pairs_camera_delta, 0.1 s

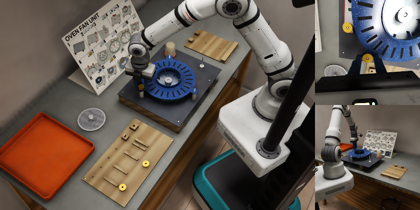R -67 -79 1380, 0 61 79, 95 24 -19, 31. Base. Camera 1170, 0 -61 -79

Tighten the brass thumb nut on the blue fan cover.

position x=+0 y=+0 z=+0 rotation rx=+0.0 ry=-17.8 rz=-22.8 | base forward=+0 left=+0 turn_left=+0.0
